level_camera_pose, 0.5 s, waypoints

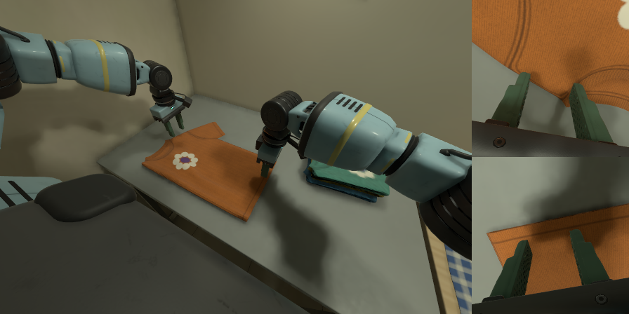R 102 402 307, 0 100 1, -48 1 -88, 42. L -237 402 497, 1 100 0, -47 1 -88, 43. Base. Head 29 49. Camera 1252, 0 75 66, 100 0 0
R525601327500600501452501412042 L441600374501600500453501412043 B500500500 E500500

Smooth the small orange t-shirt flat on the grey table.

R526605327500600501452501412042 L439605375501600500453501412043
